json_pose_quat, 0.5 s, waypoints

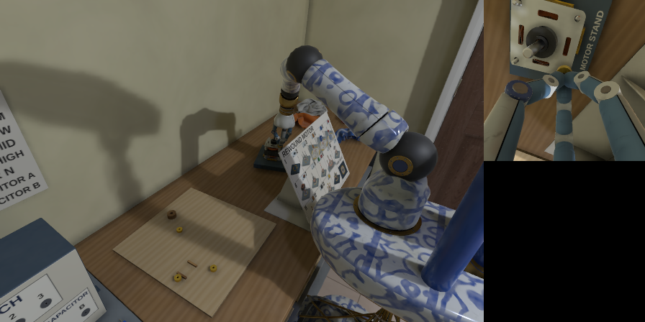R 535 -323 122, 12 -6 -99, -99 -4 -12, 0, tips 0 -7 147, 6 4 148, -7 4 147. Base. Camera 65 635 681, 49 -69 -53, -82 -58 0
{"arm": {"position": [0.535, -0.323, 0.122], "rotation": [0.020, -0.717, 0.694, -0.066], "gripper": 0.000, "thumb": [0.000, -0.007, 0.147], "index": [0.006, 0.004, 0.148], "middle": [-0.007, 0.004, 0.147]}, "base": [0.000, 0.000, 0.000]}

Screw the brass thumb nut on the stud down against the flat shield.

{"arm": {"position": [0.536, -0.323, 0.123], "rotation": [-0.019, -0.979, 0.190, -0.064], "gripper": 0.001, "thumb": [0.000, -0.002, 0.145], "index": [0.000, 0.000, 0.144], "middle": [-0.001, 0.000, 0.144]}}
